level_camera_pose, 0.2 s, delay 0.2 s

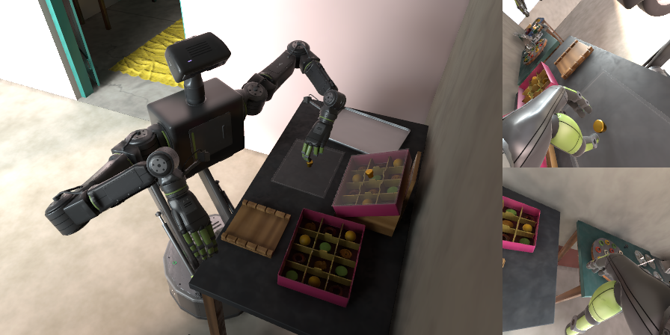R -145 815 600, 0 100 0, 61 0 -79, 96, tips 15 -12 123, 21 106 124, 4 106 125, -13 107 122, -28 104 102. L 214 983 1100, -1 100 -1, 60 1 80, 37, tips 15 -21 124, 24 -73 125, 6 -73 125, -10 -40 66, -22 -39 59. Base. Camera 1053, -1 69 72, 100 2 0
R464704400500600500561500421096t500500500i500500500m500500500r500500500l500500500 L554746525499600499560501580037t500500500i500500500m500500500r500500500l500500500 B500500500

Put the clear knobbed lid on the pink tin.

L553754525499600499560501580037m500500501
